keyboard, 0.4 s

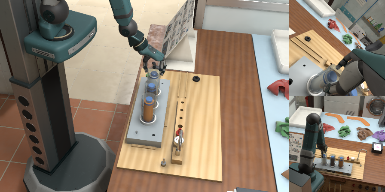R 69 920 1204, 0 100 0, 98 0 -22, 36, tips 19 12 125, 13 80 125, 6 44 69. Base. Camera 1096, 2 66 75, 100 -3 0

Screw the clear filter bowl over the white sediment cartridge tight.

> z3 thumb -20 1 0 index 19 -1 0
